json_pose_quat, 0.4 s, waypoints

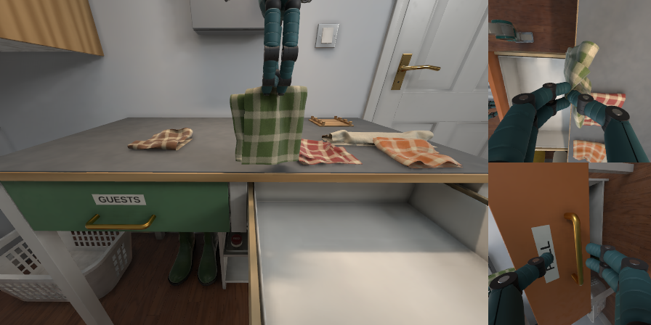R 145 -283 74, 90 2 -44, -44 6 -90, 45, tips 0 -31 145, 12 30 146, -12 31 146. L 488 -46 339, 1 0 -100, 100 -1 1, 0, tips 0 6 142, 12 -6 144, -12 -6 144. Base. Head 0 25. Camera 191 0 345, 91 0 -42, 0 -100 0
{"right": {"position": [0.145, -0.283, 0.074], "rotation": [0.392, -0.587, 0.612, -0.358], "gripper": 0.045, "thumb": [0.000, -0.031, 0.145], "index": [0.012, 0.030, 0.146], "middle": [-0.012, 0.031, 0.146]}, "left": {"position": [0.488, -0.046, 0.339], "rotation": [0.004, 0.711, 0.703, 0.005], "gripper": 0.000, "thumb": [0.000, 0.006, 0.142], "index": [0.012, -0.006, 0.144], "middle": [-0.012, -0.006, 0.144]}, "base": [0.000, 0.000, 0.000], "head": [0.000, 0.436]}

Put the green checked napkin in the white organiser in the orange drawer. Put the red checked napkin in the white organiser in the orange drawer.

{"right": {"position": [0.138, -0.313, 0.100], "rotation": [0.429, -0.558, 0.654, -0.278], "index": [0.012, 0.031, 0.146]}, "left": {"position": [0.466, -0.076, 0.338], "rotation": [0.001, 0.708, 0.706, 0.002], "thumb": [0.000, -0.010, 0.133], "index": [0.012, 0.007, 0.138], "middle": [-0.012, 0.007, 0.138]}}
